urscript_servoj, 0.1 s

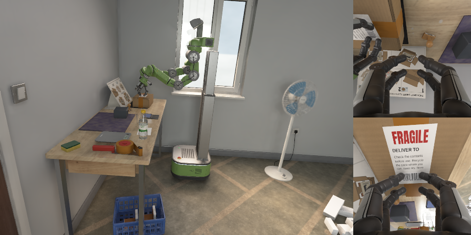R joints -15 15 50 33 51 -113 -122, 588 3 130, 2 25 -97, -100 8 0, 29, tips 18 -23 146, 18 22 146, -18 22 147, -18 -22 147. L joints -8 -5 47 80 35 -108 -52, 613 127 213, 53 -8 -84, 8 100 -4, 23, tips 18 20 146, 18 -19 146, -18 -19 147, -18 20 146. Torso joints 781. Base. Camera 226 2213 657, -1 -95 -33, -100 -1 6
servoj([-0.2619, 0.2644, 0.8692, 0.5781, 0.8948, -1.9784, -2.1302]) # right
rq_move(197) # right
set_thumb([0.018, -0.023, 0.146]) # right
set_index([0.018, 0.022, 0.146]) # right
set_middle([-0.018, 0.022, 0.147]) # right
set_ring([-0.018, -0.022, 0.147]) # right
servoj([-0.1340, -0.0946, 0.8188, 1.3933, 0.6036, -1.8818, -0.9023]) # left
rq_move(209) # left
set_thumb([0.018, 0.020, 0.146]) # left
set_index([0.018, -0.019, 0.146]) # left
set_middle([-0.018, -0.019, 0.147]) # left
set_ring([-0.018, 0.020, 0.146]) # left
set_torso([0.781])
set_base([0.000, 0.000, 0.0000])

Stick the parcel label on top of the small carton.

servoj([-0.2063, 0.2184, 0.8875, 0.5995, 0.9125, -1.9998, -2.1739]) # right
rq_move(187) # right
set_thumb([0.018, -0.023, 0.147]) # right
set_index([0.018, 0.026, 0.149]) # right
servoj([-0.1352, -0.0920, 0.8184, 1.3903, 0.6036, -1.8824, -0.9007]) # left
set_index([0.018, -0.020, 0.146]) # left
set_base([0.000, 0.000, -0.0001])
